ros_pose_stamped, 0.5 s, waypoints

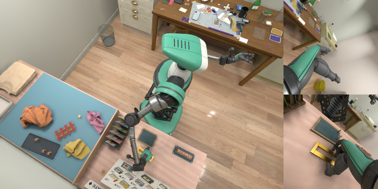R 45 -578 4, 1 1 -100, 11 99 1, 32, tips 16 15 109, 15 80 110, 6 44 74, -10 40 66, -22 39 59. L 483 451 329, 98 -2 18, -6 -96 27, 96, tips 15 12 123, 21 -106 124, 4 -106 125, -13 -107 122, -28 -104 102. Base. Camera 66 -655 1390, -19 36 -91, 88 47 -1
right_pose: {position: {x: 0.0448, y: -0.5778, z: 0.0037}, orientation: {x: 0.053, y: 0.999, z: 0.006, w: 0.007}}
right_gripper: {position: 0.0321}
right_thumb: {thumb_x: 0.0155, thumb_y: 0.0146, thumb_z: 0.1088}
right_index: {index_x: 0.0154, index_y: 0.0797, index_z: 0.1097}
right_middle: {middle_x: 0.0063, middle_y: 0.0435, middle_z: 0.0744}
right_ring: {ring_x: -0.0098, ring_y: 0.0403, ring_z: 0.0663}
right_little: {little_x: -0.0217, little_y: 0.0389, little_z: 0.0594}
left_pose: {position: {x: 0.4825, y: 0.4514, z: 0.3294}, orientation: {x: 0.635, y: 0.082, z: 0.760, w: 0.112}}
left_gripper: {position: 0.0960}
left_thumb: {thumb_x: 0.0150, thumb_y: 0.0120, thumb_z: 0.1231}
left_index: {index_x: 0.0211, index_y: -0.1057, index_z: 0.1242}
left_middle: {middle_x: 0.0040, middle_y: -0.1062, middle_z: 0.1253}
left_ring: {ring_x: -0.0126, ring_y: -0.1069, ring_z: 0.1215}
left_little: {little_x: -0.0281, little_y: -0.1044, little_z: 0.1022}
base: {forward: 0.0000, left: 0.0000, turn_left: 0.000}

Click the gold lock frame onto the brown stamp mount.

right_pose: {position: {x: 0.0446, y: -0.5778, z: -0.0058}, orientation: {x: 0.053, y: 0.999, z: 0.005, w: 0.007}}
right_gripper: {position: 0.0303}
right_thumb: {thumb_x: 0.0160, thumb_y: 0.0169, thumb_z: 0.1075}
right_index: {index_x: 0.0159, index_y: 0.0773, index_z: 0.1085}
right_middle: {middle_x: 0.0064, middle_y: 0.0436, middle_z: 0.0745}
right_ring: {ring_x: -0.0098, ring_y: 0.0403, ring_z: 0.0664}
right_little: {little_x: -0.0215, little_y: 0.0389, little_z: 0.0594}
left_pose: {position: {x: 0.4827, y: 0.4514, z: 0.3293}, orientation: {x: 0.635, y: 0.083, z: 0.760, w: 0.112}}
base: {forward: 0.0002, left: 0.0001, turn_left: 0.000}
